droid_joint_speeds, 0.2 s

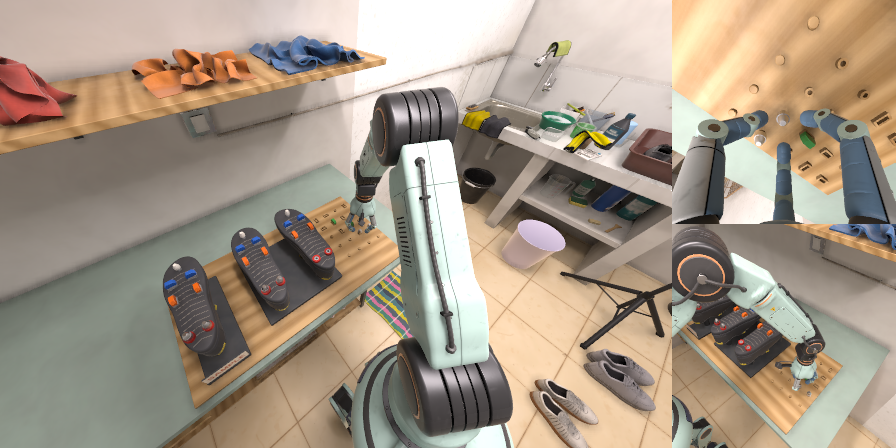R joints 30 37 99 6 38 -50, 435 -257 57, 0 1 -100, 96 27 0, 43, tips 0 -29 147, 25 15 147, -26 14 146. Torso joints 285. Base. Camera 35 163 714, 53 -40 -75, -60 -80 0

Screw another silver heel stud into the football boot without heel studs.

[0.00, 0.02, -0.01, 0.00, -0.01, -0.01, 0.70, 0.000, 0.000, 0.000, 0.000, 0.000, 0.000, 0.000, 0.000, 0.000, 0.000, 0.000, 0.000, 0.00]
